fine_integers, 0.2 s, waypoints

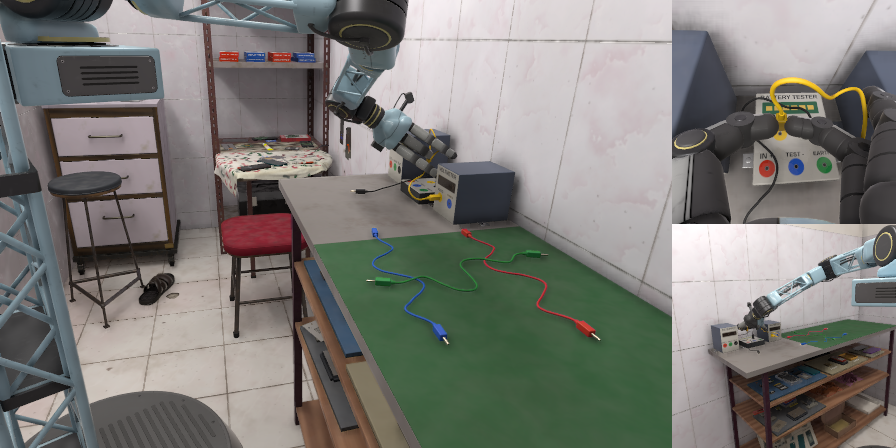R 862 -124 960, 73 -41 -54, -48 -88 2, 5, tips 0 -18 158, 30 90 178, 0 11 160, -30 113 166. Camera -100 -922 1242, 58 72 -37, 78 -62 2
86201,-12363,95982,24823,-6224,13435,516,0,-1776,15767,3034,9041,17816,0,1070,15999,-3034,11328,16574

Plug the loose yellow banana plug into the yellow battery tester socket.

87104,-12771,95564,24835,-6139,13417,0,0,-1104,15410,3034,9034,17821,0,22,15421,-3034,11284,16610
